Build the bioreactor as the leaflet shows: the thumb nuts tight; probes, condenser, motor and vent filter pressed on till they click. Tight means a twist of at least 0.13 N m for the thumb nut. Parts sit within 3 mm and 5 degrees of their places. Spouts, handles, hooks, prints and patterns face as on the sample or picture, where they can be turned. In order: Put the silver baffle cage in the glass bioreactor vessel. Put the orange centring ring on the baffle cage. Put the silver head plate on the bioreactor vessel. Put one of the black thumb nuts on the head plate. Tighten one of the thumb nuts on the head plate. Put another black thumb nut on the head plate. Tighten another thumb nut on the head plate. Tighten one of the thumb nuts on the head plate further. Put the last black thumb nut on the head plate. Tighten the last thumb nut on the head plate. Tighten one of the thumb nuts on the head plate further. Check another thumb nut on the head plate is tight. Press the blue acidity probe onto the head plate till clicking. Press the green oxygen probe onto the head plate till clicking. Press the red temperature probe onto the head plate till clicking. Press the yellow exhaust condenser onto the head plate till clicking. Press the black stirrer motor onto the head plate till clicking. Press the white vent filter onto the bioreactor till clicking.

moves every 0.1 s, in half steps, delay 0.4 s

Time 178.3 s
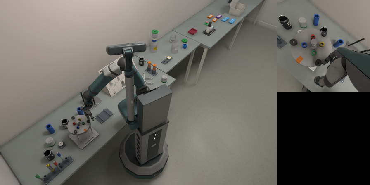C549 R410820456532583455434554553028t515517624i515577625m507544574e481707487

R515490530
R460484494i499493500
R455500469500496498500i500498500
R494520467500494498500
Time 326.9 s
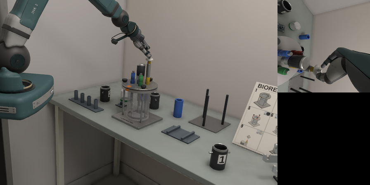C519 R518567587564576491515500599010t515529624i515564626m506543570e425481513

R478446502500496500500m500500502
R471444505500496500500
R469450505500496500500
R476462503500496500500
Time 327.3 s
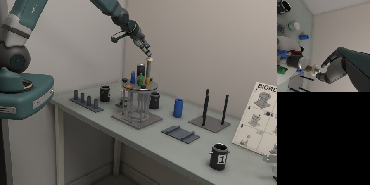C519 R518566587564576491515500599010t515529624i515564626m506544572e424481512

R484472500
R492486501
hold
hold
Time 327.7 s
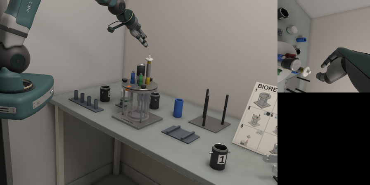C519 R513555588564576492512499599010t515529624i515564626m506544574e417478507

hold
hold
hold
hold
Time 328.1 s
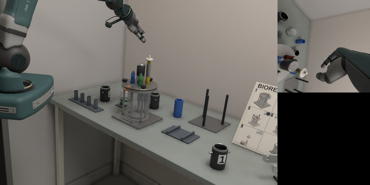C519 R510550588564576494511499599010t515529624i515564626m506544574e415477506

hold
hold
hold
hold
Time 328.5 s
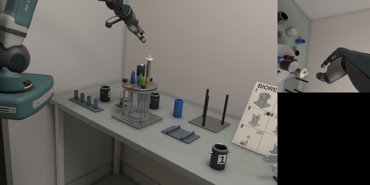C519 R510550588564576493511499599010t515529624i515564626m506544574e415477506

hold
hold
hold
hold
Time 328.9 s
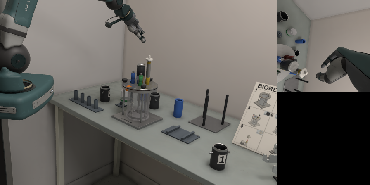C519 R510550588564576493511499599010t515529624i515564626m506544574e415477506

done
